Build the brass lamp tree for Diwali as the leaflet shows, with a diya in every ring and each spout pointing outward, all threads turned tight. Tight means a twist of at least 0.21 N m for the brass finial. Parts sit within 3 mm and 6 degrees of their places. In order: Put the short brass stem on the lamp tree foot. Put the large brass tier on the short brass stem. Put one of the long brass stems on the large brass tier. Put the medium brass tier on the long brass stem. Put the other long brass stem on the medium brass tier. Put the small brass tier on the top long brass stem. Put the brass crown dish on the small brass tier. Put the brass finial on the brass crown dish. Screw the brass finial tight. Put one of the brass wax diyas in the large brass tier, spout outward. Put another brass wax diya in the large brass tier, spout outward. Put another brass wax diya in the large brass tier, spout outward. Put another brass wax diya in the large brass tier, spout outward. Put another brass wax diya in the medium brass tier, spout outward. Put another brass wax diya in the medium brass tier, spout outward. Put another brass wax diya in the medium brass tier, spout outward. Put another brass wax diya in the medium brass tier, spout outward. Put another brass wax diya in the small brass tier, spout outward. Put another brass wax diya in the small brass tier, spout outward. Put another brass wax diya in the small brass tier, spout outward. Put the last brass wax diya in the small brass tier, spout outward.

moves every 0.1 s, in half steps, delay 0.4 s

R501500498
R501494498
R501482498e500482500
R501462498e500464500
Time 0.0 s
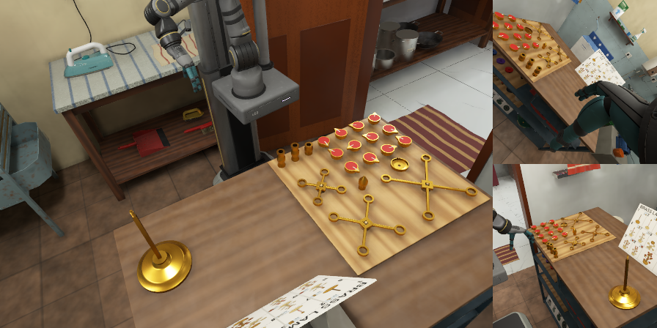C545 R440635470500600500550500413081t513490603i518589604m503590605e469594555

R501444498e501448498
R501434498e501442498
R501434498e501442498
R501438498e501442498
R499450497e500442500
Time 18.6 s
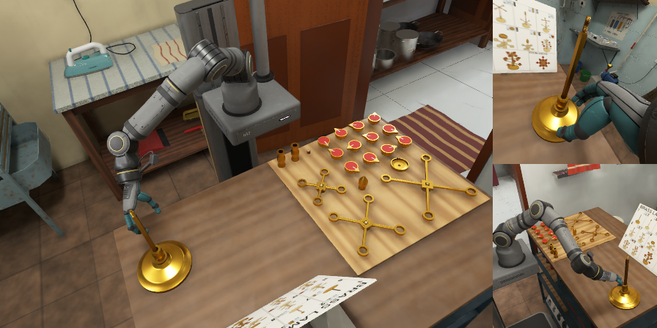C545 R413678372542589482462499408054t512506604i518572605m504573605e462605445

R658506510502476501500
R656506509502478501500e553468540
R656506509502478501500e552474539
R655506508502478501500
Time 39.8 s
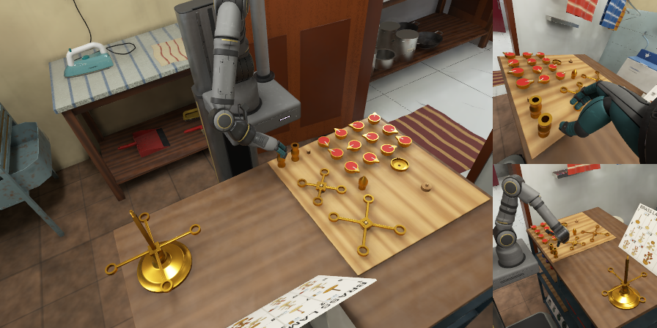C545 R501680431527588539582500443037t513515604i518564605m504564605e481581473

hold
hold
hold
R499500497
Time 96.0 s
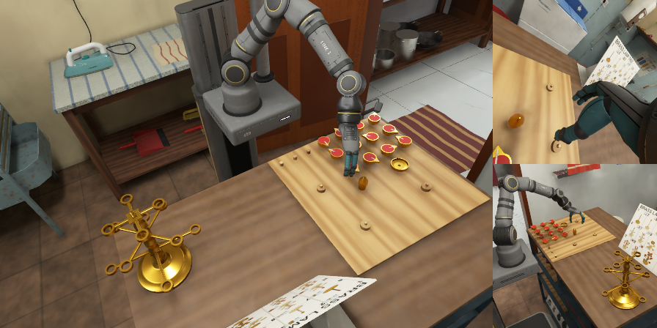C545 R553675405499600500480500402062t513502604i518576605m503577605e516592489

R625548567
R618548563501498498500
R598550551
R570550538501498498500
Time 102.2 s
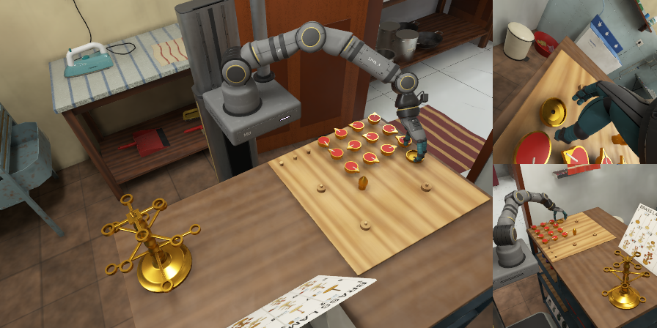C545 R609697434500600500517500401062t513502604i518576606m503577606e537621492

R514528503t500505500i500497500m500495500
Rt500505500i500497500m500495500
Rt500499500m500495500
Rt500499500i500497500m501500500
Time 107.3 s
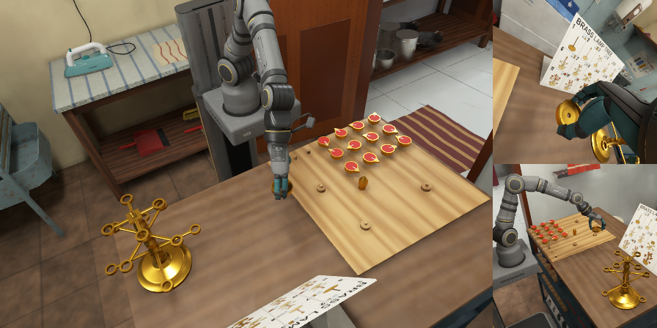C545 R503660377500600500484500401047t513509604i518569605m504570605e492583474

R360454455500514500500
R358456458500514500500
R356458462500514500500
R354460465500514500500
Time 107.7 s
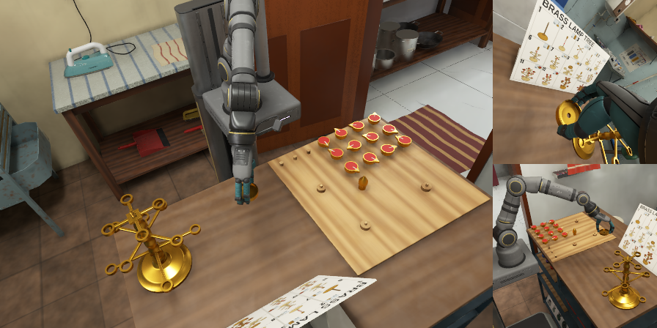C545 R479651369499600500476500403047t513509604i518569605m504570605e486583470

R352464469497514501500
R350466472497514501500
R353470476497516501500
R359474477500514500500
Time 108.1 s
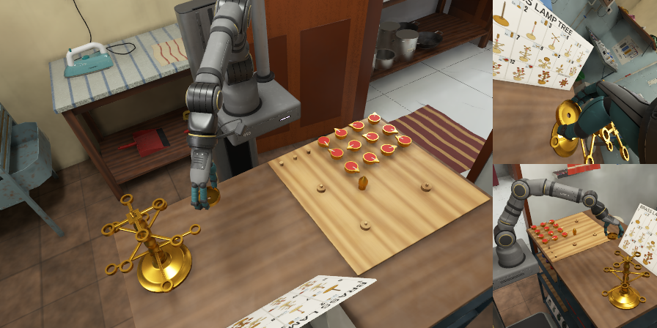C545 R460645363500600501470501405047t513509604i518569605m504570605e480586463

R379488482500512500500
R405504485500510500500
R440510491
hold
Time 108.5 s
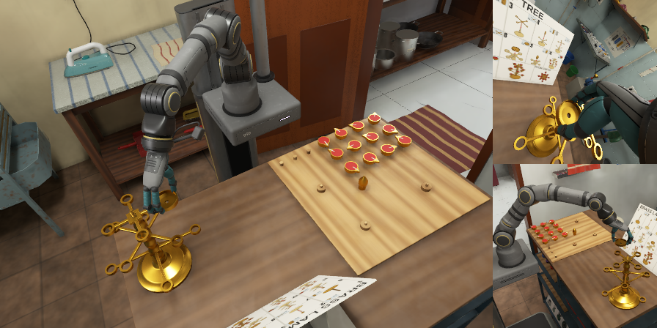C545 R434639357500600500462500408047t513509604i518569605m504570605e471592455

hold
hold
hold
hold
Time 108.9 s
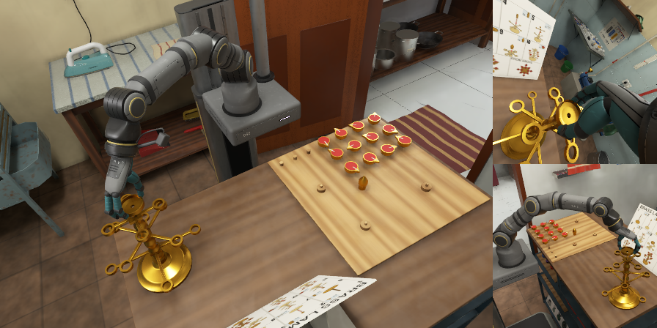C545 R419638355500600501457501410047t513509604i518569605m504570605e462600449

hold
R502498501
hold
hold
R502500501
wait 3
R501504498
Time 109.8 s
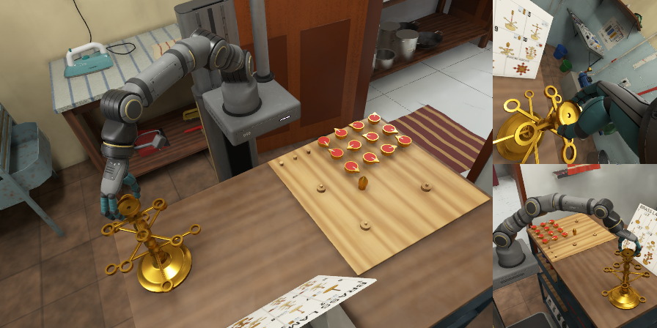C545 R416639355500600500456500410047t513509604i518569605m504570605e461600449

R501510498
R500516500
R500516500
R500510500
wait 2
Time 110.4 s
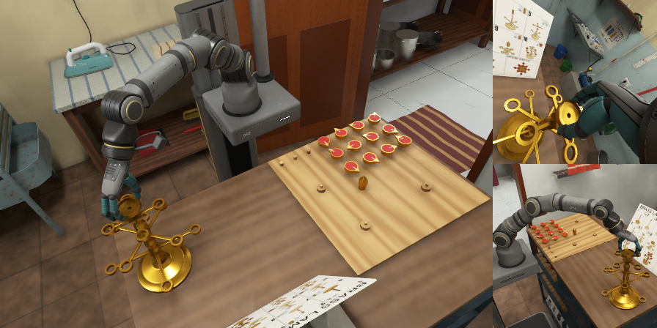C545 R416640355500600500456500410047t513509604i518569605m504570605e462600449

hold
R500508500
R500514500
R500520500
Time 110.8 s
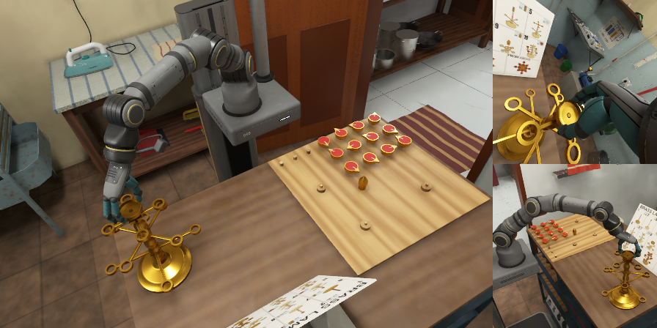C545 R416642355500600500456500410047t513509604i518569605m504570605e462600449

R502520501
R502516501
hold
hold
hold
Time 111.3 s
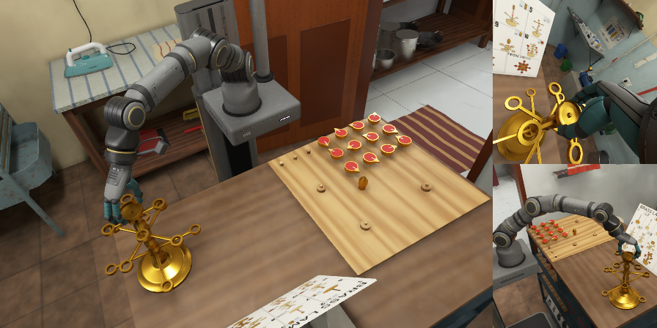C545 R416643355500600500456500410047t513509604i518569605m504570605e462600449

Rt500511499i500494499m500495499
R500500500t500504500i500498500m500498500
Rt500499500i500501500m500501500
Rt500499500i500501500m500501500
Rt500498500i500502500m500502500
R503496499t500498500i500502500m500502500
R513480498t500494500i500505500m500505500
R527462497t500495500m500504500
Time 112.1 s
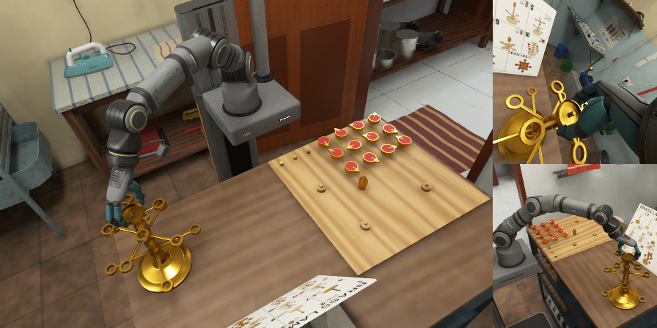C545 R416645355500600500456500410049t512508604i518570605m504571605e462600449

R557452493t500497500
R585454493
R614466498
R629482507
R635496517
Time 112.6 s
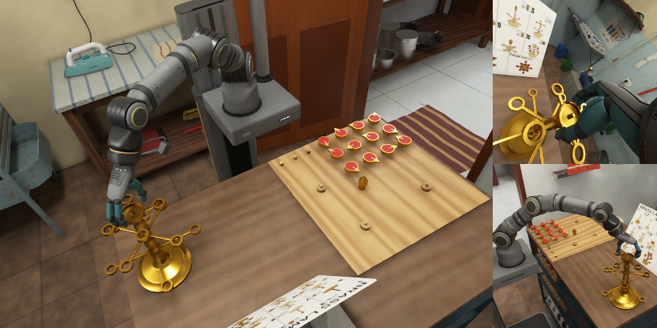C545 R418643355500600500456500410059t512503604i518575605m503575605e463600449

R637506525
R636512527
R637514525
R634512519
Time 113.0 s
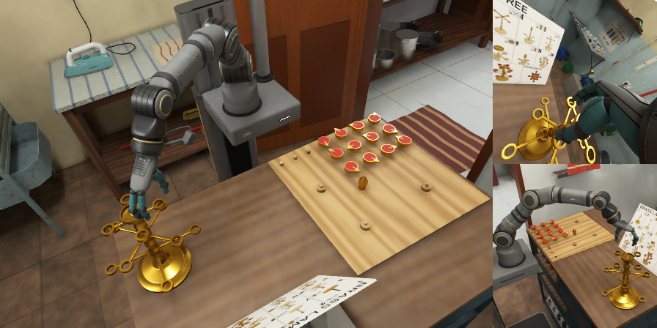C545 R435637354500600500456500410061t512503604i518576605m503576605e470595452

R628510513
R612506506
R590504503
R559502501
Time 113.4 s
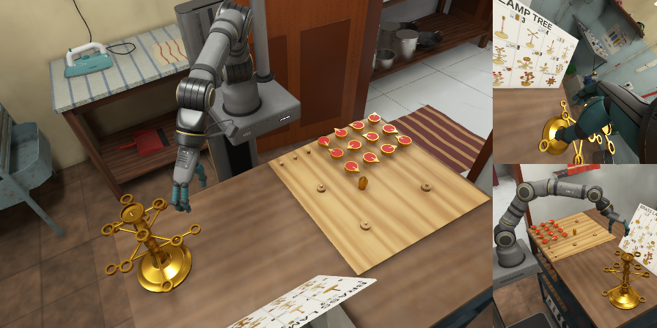C545 R453639358500600500456500410061t512503604i518576605m503576605e481589459

hold
R512500500
hold
hold
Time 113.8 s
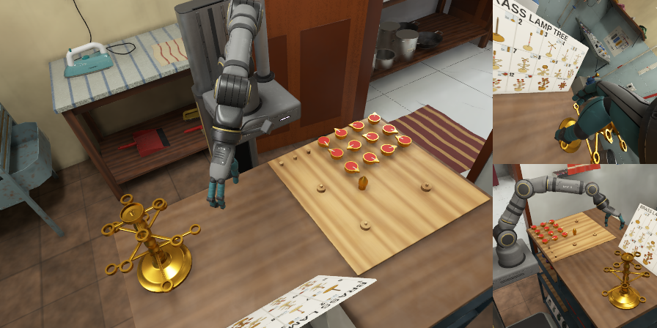C545 R473640359499600500456500410061t512503604i518576605m503576605e488588462

hold
hold
hold
R498500499
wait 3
R502500501 B500499500
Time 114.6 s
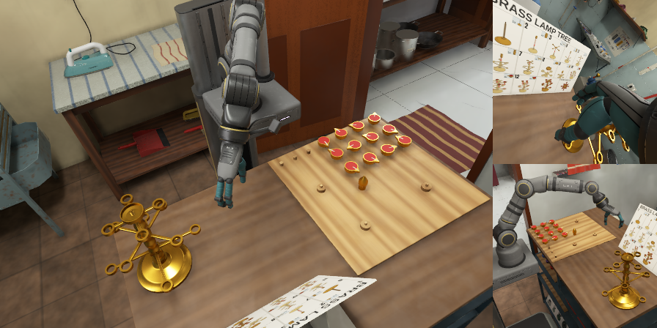C545 R476640359500600500456500410061t512503604i518576605m503576605e489588462

R503500502 B500497500
R507500504e510500503 B500495500
R509500505 B500494500
R515500506 B500493500
R520500509 B500492500
R520500509 B500490500
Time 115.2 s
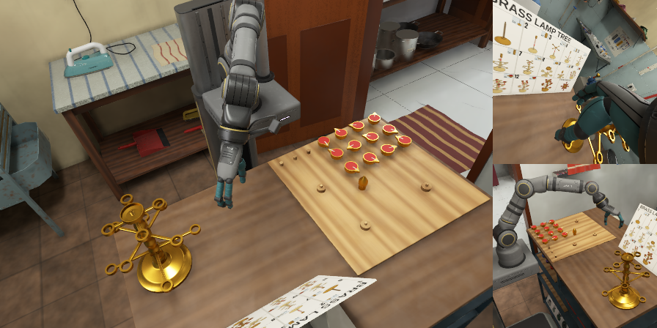C545 R476640359500600500456500410061t512503604i518576605m503576605e489588462

R524500511 B500489500
R525498512 B500487500
R529498514 B500487500
R531498515 B500486500
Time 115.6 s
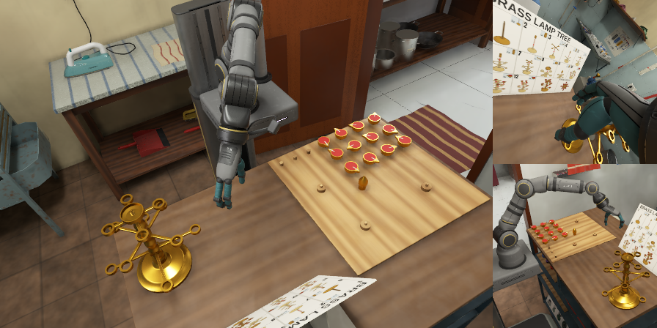C545 R475640359500600500456500410061t512503604i518576605m503576605e488588462

R534500517 B500485500
R536500518 B500483500
R536500518 B500483500
R538500517 B500483500
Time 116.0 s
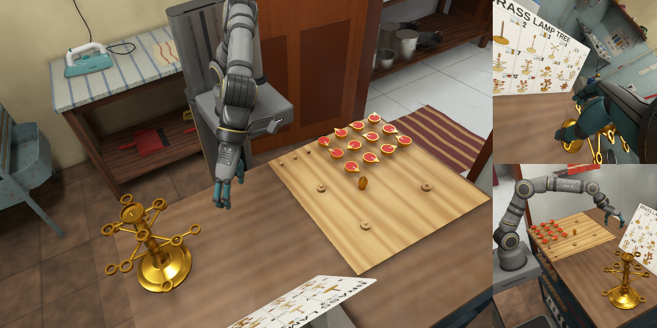C545 R475640359500600500456500410061t512503604i518576605m503576605e485587462

R540500518 B500482500
R542500519 B500482500
R539500520 B500482500
R541498521 B500482500
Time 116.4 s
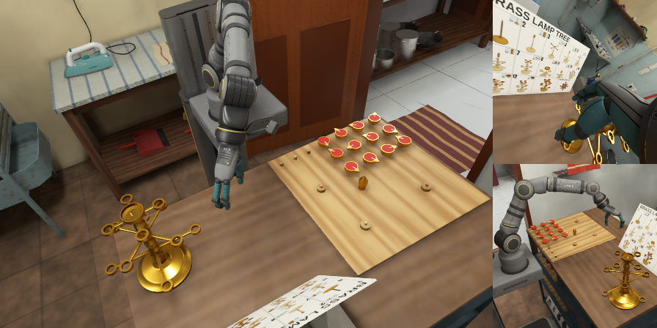C545 R474640359500600500456500410061t512503604i518576605m503576605e480586462

R543500522 B500481500
R539500520 B500482500
R540500518 B500482500
R540500518 B500483500
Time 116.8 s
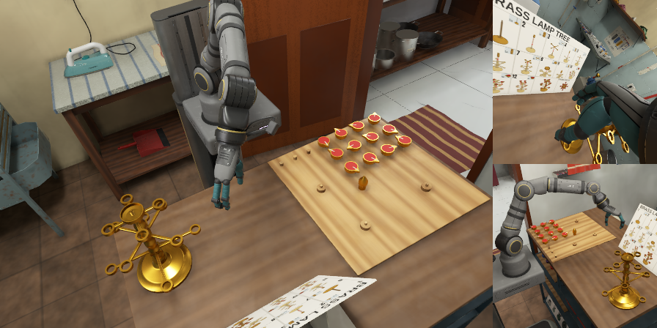C545 R474640359500600500456500410061t512503604i518576605m503576605e476586461

R540500518 B500483500
R536500518 B500484500
R536500518 B500485500
R532500516 B500486499
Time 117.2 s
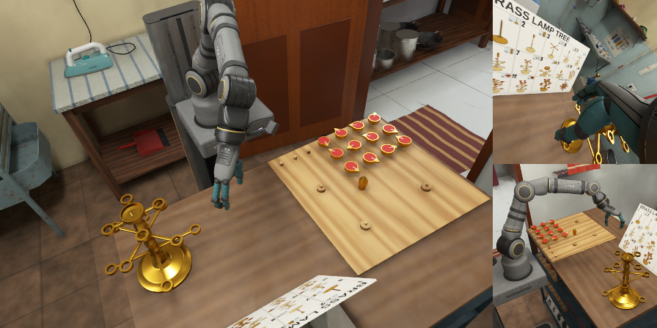C545 R474640359500600500456500410061t512503604i518576605m503576605e470585460

R531500515 B500487499
R527498513 B500487500
R525498512 B500489500
R522498510 B500490500
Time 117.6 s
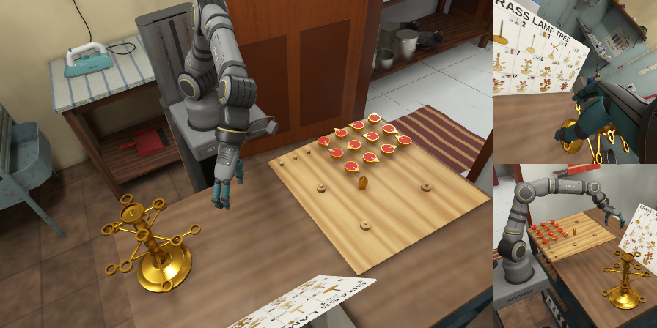C545 R474640359500600500456500410061t512503604i518576605m503576605e466585459

R520500509 B500492500
R517500507 B500493500
R513500505 B500494500
R511500504 B500496500
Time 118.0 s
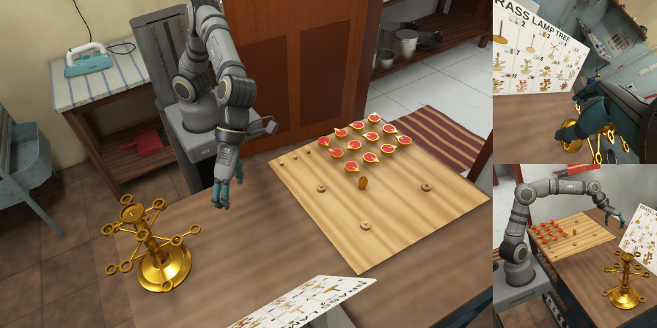C545 R474640359500600500456500410061t512503604i518576605m503576605e462584459

B500497500
hold
R502500501
hold
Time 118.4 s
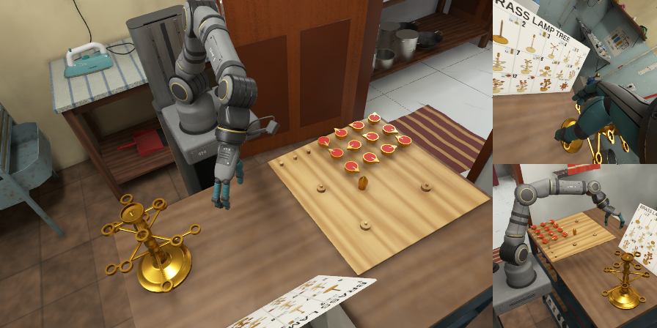C545 R474640359500600500456500410061t512503604i518576605m503576605e460584458

hold
hold
hold
R523512513500496500500t500506500i500494500m500494500
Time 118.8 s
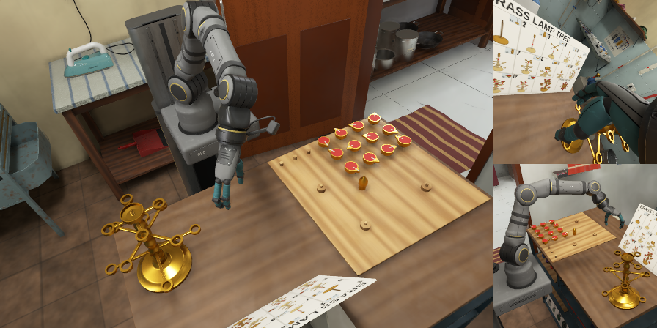C545 R475640359500600500456500410061t512503604i518576605m503576605e460584458

R550526529500492500500t500512500i500489500m500489500
R583542548500486500500t500504500i500498500m500499500
R603552561500482500500t501508500i500496500m500498500
R614560567500480500500t500502500i500496500m500496500
R619562570500480500500t500504500m500495500
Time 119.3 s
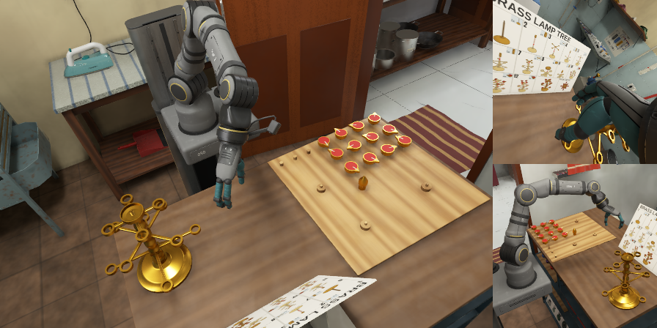C545 R476641360500600500456500410055t512505604i518572605m504573605e460584458

R621564571500480500500t500499500i500499500m500498500
R622564572501480498500t500506499i500497499m500499499
R622564572501480498500t500501500i500499500m500498500
R622564572501480498500t500504500i500497500m500498500
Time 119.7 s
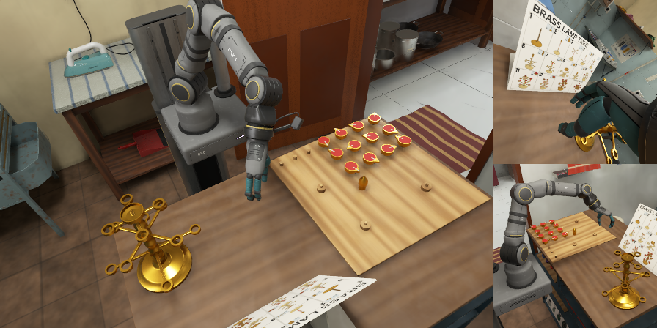C545 R491649369499600500465500406042t513513605i518566605m504567605e462584462

R623562570500478500500t500499500i500501500
R622564572500478500500t500499500i500501500
R621562571500480500500i500501500
R621564571501480498500
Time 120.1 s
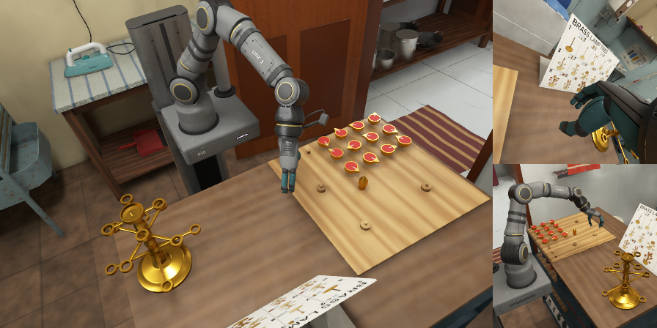C545 R508658378500600500474500404036t513516604i518564605m504565605e469587465

R621564571501480498500
R621564571501480498500
R619564570501480498500
R614564567499480497500
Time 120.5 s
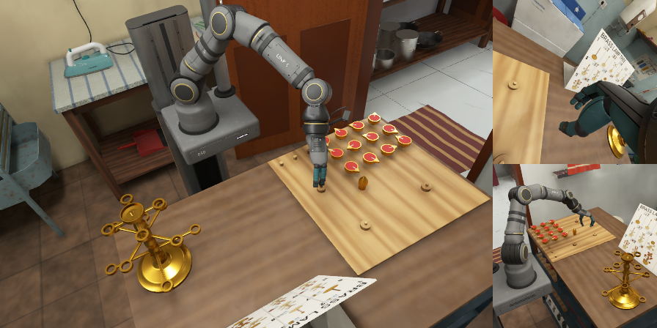C545 R527667389499600500485500401037t513515604i518564605m504564605e477592468

R595564556499484497500
R569560541500486500500
R541544526500492500500
hold
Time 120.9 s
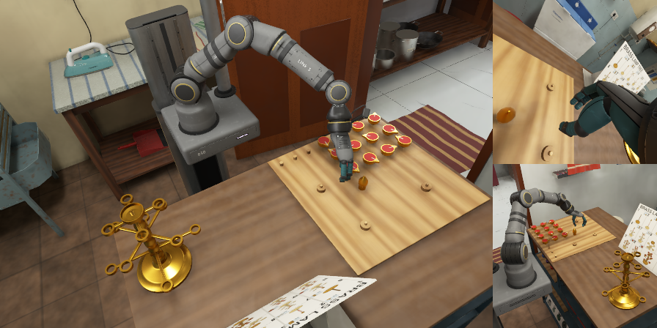C545 R548679402499600500496500400037t513515604i518564605m504564605e486601469

hold
hold
hold
hold
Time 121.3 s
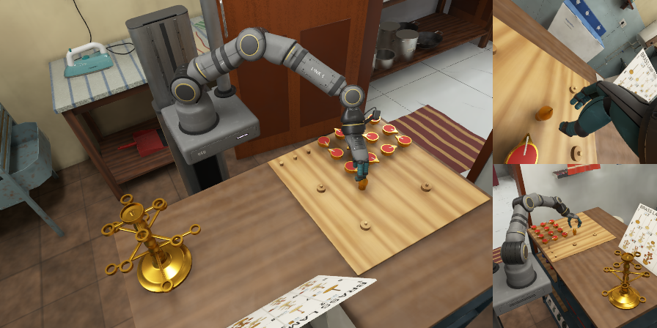C545 R559687408499600500503500400037t513515604i518564605m504564605e492611470

R513514498
R529530498
R535546499
R532552500t500503500i500498500m500497500
R519552499t500505500i500495500m500495500
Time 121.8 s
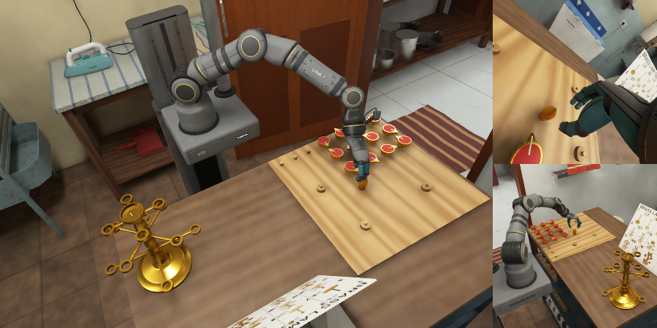C545 R560688409500600500503500400037t513515604i518564605m504564605e493612470

R508548498m500495500
R503534499t500504500i500495500m500495500
Rt500504500i500496500m500495500
Rt500499500i500496500m500495500
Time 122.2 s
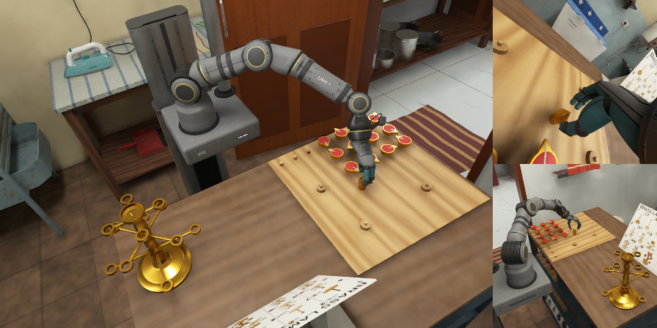C545 R565695409499600500503500400034t513516604i518563605m504563605e496619468

Rt500498500i500495500m500495500
Rm500501500
Ri500495500m500501500
Rt500505499i500499499m500498499
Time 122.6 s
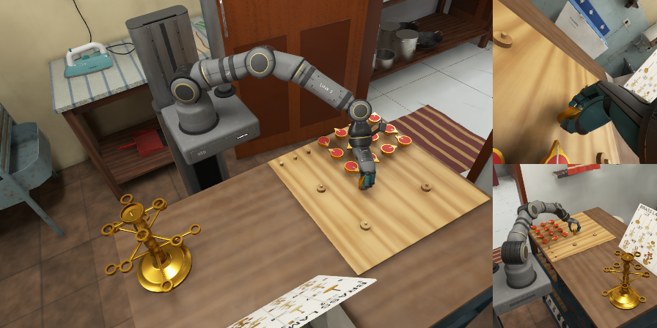C545 R566700409499600500503500400025t513520605i518557605m504557605e497624468

Rt500509499i500496499m500496499
Rt500507499i500497499
hold
Rt500507499i499496499m500496499
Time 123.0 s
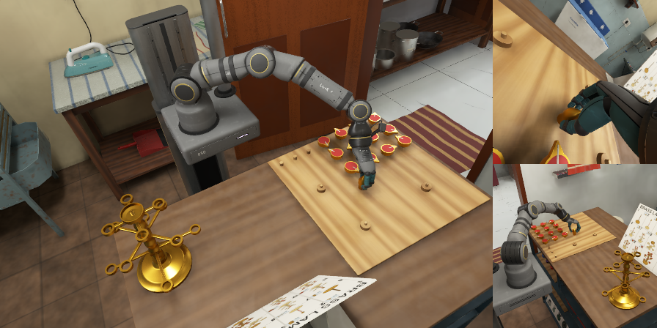C545 R566700409500600500503500400025t513517604i518553606m504556605e497624468

R498496499t500509498i499495498
R498492499
R498484499t500510498i500494498m500495499
R496474495
R485458482501494498500
R470444467501488498500
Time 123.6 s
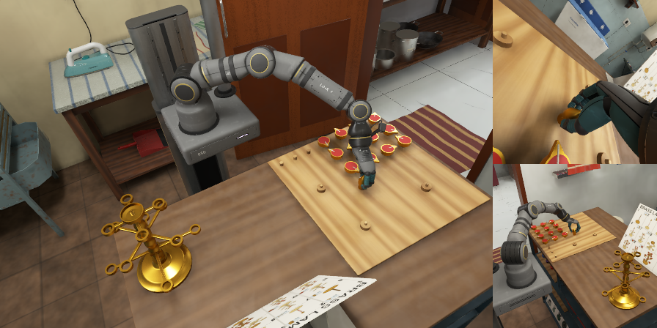C545 R566700409500600500503500400022t513520604i517553605m503554605e497624468

R449432443500478500500
R431424424500472500500t501512497i499494498m501494497
R418420410500468500500t501514497i499493498
R413420407500466500500
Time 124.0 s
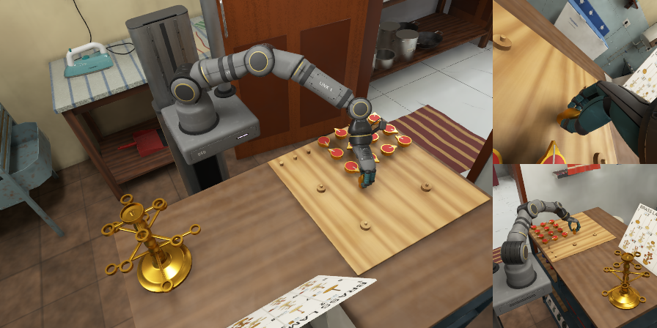C545 R566697408500600500504500400021t513520604i518552605m503554606e496622468

R406422410500468500500
R403422412500472500500
R398422416500476500500
R395422417500480500500
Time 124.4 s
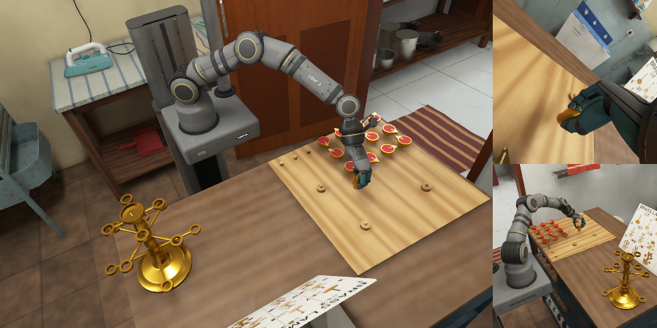C545 R557687398500600500517500401021t513520604i517552605m504554605e490609464

R393424421500482500500
R391424421500484500500
R389426425500484500500
R388426427500486500500
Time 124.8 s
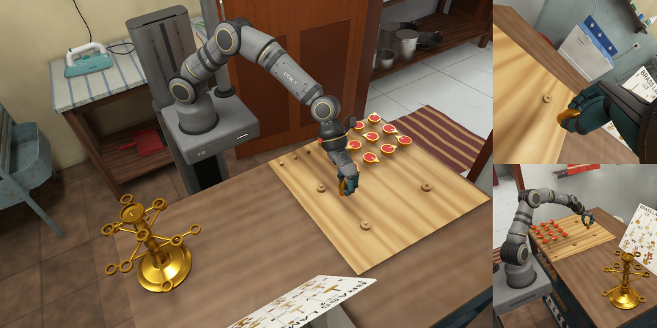C545 R543675385500600500532500405020t513520604i517552605m504554605e478597457

R387426428500488500500
R386426430500488500500
R384428434502488501500
R381430434500486500500
